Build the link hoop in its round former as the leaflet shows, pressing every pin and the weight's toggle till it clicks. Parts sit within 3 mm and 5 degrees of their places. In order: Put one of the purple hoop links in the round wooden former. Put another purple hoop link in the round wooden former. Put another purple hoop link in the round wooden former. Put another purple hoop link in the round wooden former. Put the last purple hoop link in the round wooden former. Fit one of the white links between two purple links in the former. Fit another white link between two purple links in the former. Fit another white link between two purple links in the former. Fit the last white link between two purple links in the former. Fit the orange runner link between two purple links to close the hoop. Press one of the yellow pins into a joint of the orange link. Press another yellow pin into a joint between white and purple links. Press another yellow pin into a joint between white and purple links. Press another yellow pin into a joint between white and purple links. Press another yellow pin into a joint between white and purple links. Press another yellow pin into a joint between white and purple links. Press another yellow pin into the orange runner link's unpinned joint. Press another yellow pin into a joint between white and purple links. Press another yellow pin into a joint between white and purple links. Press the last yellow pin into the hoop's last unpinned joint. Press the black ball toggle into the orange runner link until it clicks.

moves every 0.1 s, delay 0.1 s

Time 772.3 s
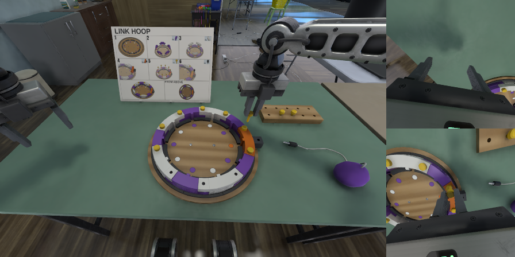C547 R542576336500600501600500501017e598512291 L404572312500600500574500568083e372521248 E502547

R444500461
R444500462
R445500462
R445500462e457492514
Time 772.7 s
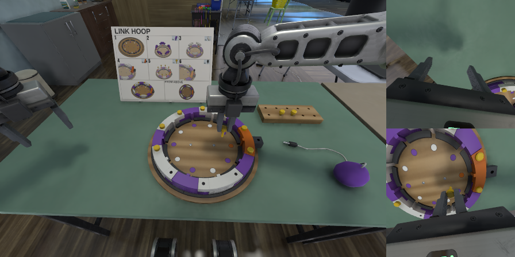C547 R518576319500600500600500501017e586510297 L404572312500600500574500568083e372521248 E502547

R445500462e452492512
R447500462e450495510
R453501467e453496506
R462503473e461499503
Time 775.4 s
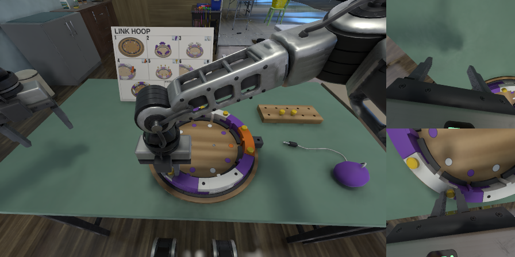C547 R484590295500600500600500501035e553514304 L404572312500600500574500568083e372521248 E502547

hold
R501498501
R504494503
R510490506
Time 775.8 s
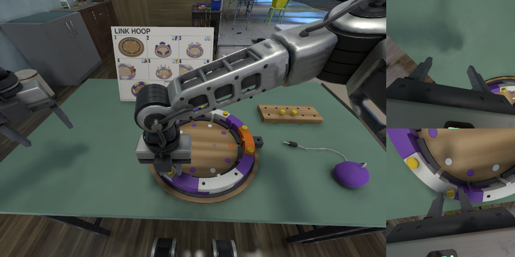C547 R485590295500600500600500500034e553514304 L404572312501600500574500568083e372521248 E502547

R524493515
R538498524
R548500530500499499500
R552500532
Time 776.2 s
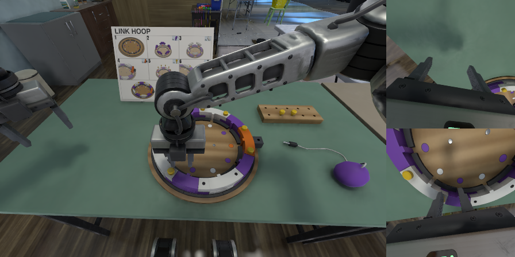C547 R494587301500600500600500500034e564512304 L404572312501600500574500568083e372521248 E502547

R554500533
R555501534500499500500
R555500534e541501482
R554500533e535501482
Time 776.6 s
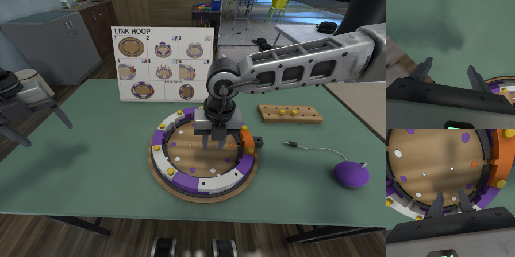C547 R517587315500600500600500502034e584513298 L404572312501600500574500568083e372521248 E502547

R554500533e530503483
R554500534500499499500
R554500534
R554500534
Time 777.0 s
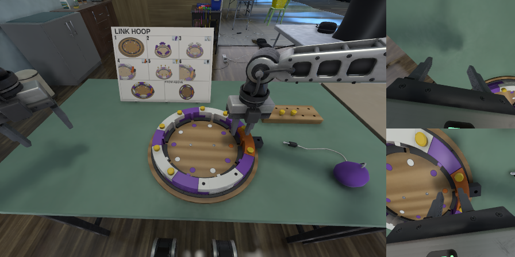C547 R540587330500600499600500503034e598515291 L404572312501600500574500568083e372521248 E502547

R554500534501499500500
R554500533
R553500533500499500500
R551500532
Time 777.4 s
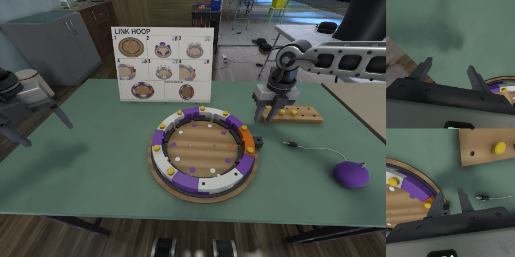C547 R563587344500600500600500504034e604518287 L404572312500600500574500568083e372521248 E502547

R544500527
R536500522501499499500
R526500517
R518500513
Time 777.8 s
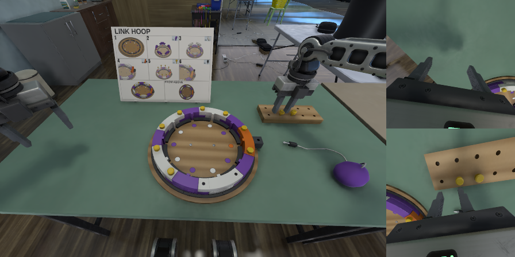C547 R582587356500600499600500505034e603521288 L404572312500600500574500568083e372521248 E502547

R509500507
hold
hold
hold
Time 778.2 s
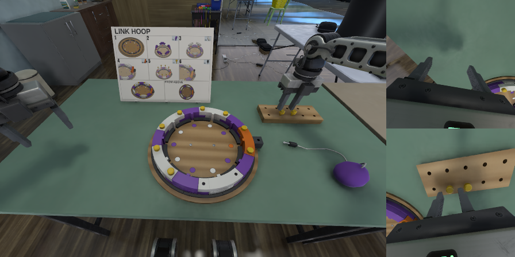C547 R587587359500600500600500505034e601522290 L404572312500600500574500568083e372521248 E502547

R499509501
R499516501
R499515500
R499507500500500500466
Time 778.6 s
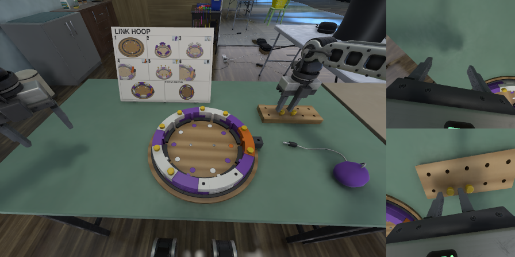C547 R587590360500600500600500505034e601523290 L404572312500600500574500568083e372521248 E502547

R499502500
hold
hold
R500499500
R500491500
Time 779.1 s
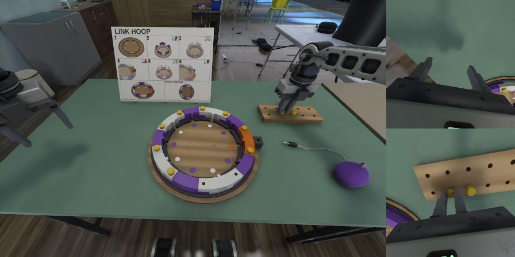C547 R587592360500600500600500505017e601524290 L404572312500600500574500568083e372521248 E502547

R499481500
R496471497e502483497
R491467491
R476475478
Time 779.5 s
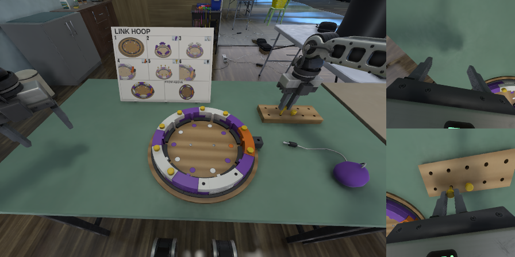C547 R586583359501600500600499505017e602518288 L404572312500600500574500568083e372521248 E502547

R462488466
R454497459
R452500458
R452501457
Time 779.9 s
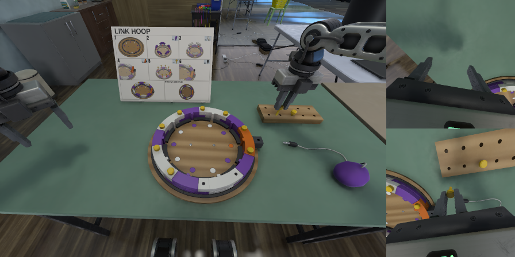C547 R572578347501600500600499505017e607515284 L404572312501600500574500568083e372521248 E502547

R452500457
R451500457e495492503
R451500458e490490507
R451500458e487490510
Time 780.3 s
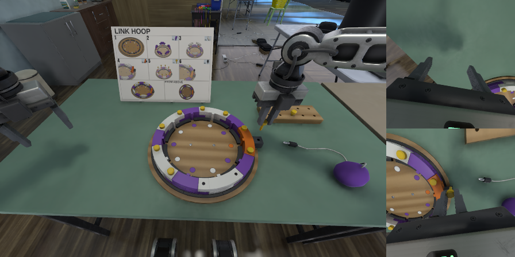C547 R552578328501600500600499505017e607512283 L404572312500600500574500568083e372521248 E502547

R451501457
R451500457
R452500457
R453500458
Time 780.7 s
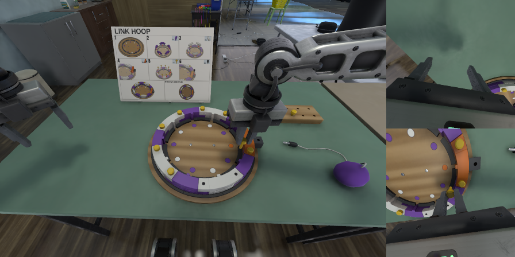C547 R531578310501600500600499505017e598508289 L404572312500600500574500568083e372521248 E502547

R454500460
R460501465e460491516
R467501471
R478504481500500501500
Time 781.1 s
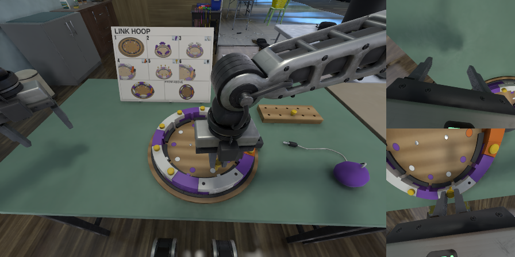C547 R511578292501600500600499505017e578504298 L404572312500600500574500568083e372521248 E502547

R488506489
R496505496
R499502499
hold
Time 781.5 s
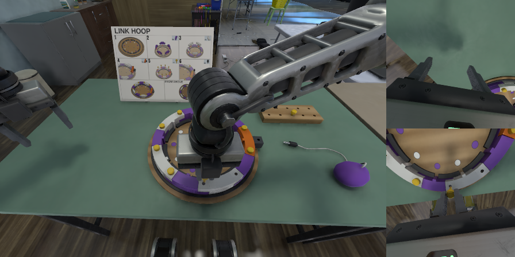C547 R506580287500600500600500505017e574504299 L404572312500600500574500568083e372521248 E502547

R500500500
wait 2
R500502501
R499506501
R499512500
R500517500
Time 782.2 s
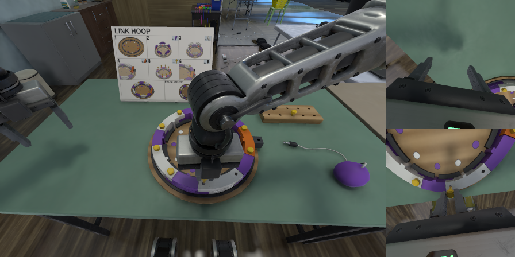C547 R506582287500600500600500505017e574506300 L404572312500600500574500568083e372521248 E502547

R501519500
R500517500
R500517500
R500518500
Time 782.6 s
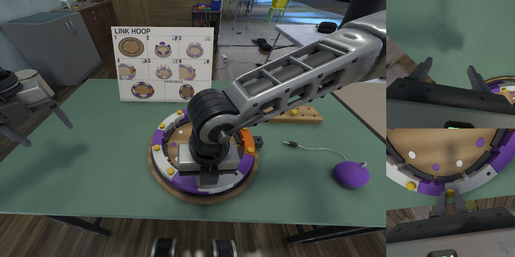C547 R506587288500600500600500505017e573509301 L404572312500600500574500568083e372521248 E502547

R500513500
hold
hold
R500504500
R500500500499500500517
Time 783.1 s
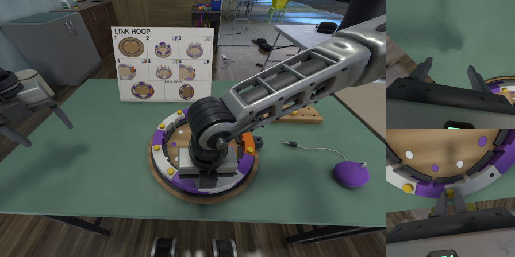C547 R506590288500600500600500505017e572510302 L404572312500600500574500568083e372521248 E502547

R500499500
hold
hold
R501499501
R505494504
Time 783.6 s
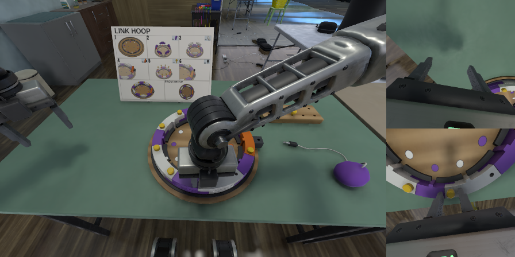C547 R506590287500600500600500505034e572510302 L404572312501600500574500568083e372521248 E502547

R511490509
R525492520
R539497530
R549500537e549502478
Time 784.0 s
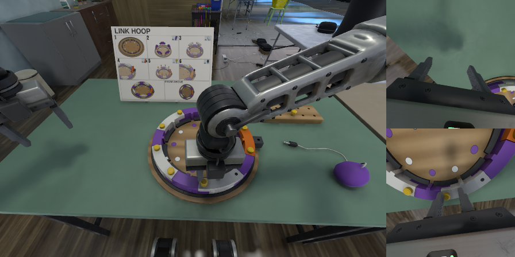C547 R512587292500600500600500505034e580509299 L404572312501600500574500568083e372521248 E502547

R552500541e546502475
R554500542
R554500542
R554500542
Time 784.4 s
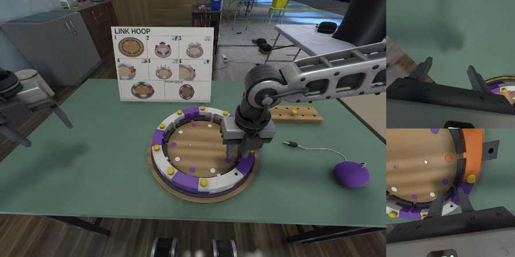C547 R536587311500600499600500505034e603512286 L404572312501600500574500568083e372521248 E502547

R554500542
R554500542
R554500542e509505492
R553501542e504502496
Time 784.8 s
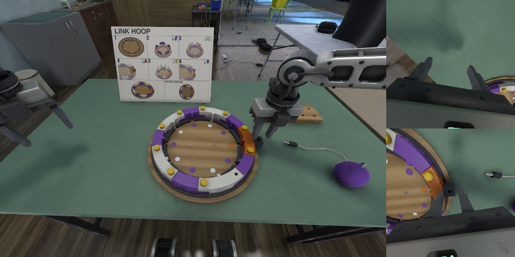C547 R556587327500600499600500505034e609514281 L404572312501600500574500568083e372521248 E502547

R553500542
R553500543
R551500541
R545500536
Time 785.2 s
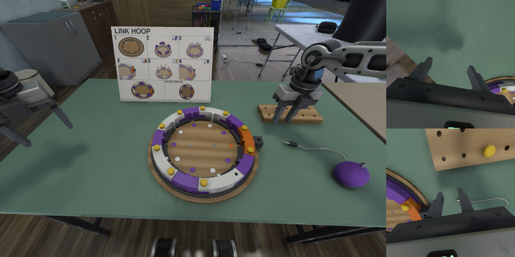C547 R582587347500600499600500505034e608518283 L404572312500600500574500568083e372521248 E502547

R537500531
R527500523
R517500516
R508500509
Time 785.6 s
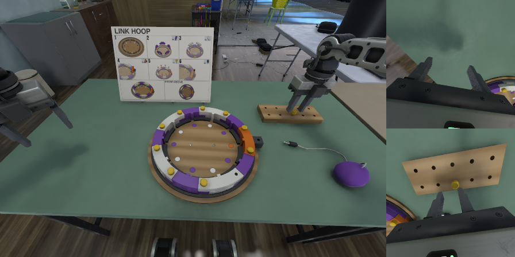C547 R596587357500600499600500505034e604520287 L404572312500600500574500568083e372521248 E502547

hold
hold
hold
hold
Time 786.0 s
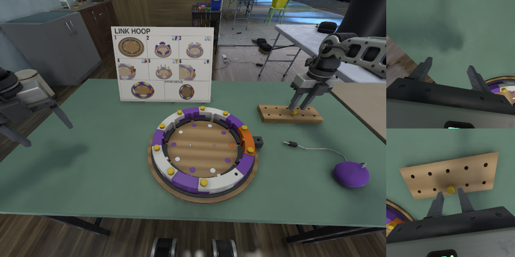C547 R598587360500600500600500505034e602521289 L404572312500600500574500568083e372521248 E502547

hold
R500508500
R500515500501500500500
R500514500
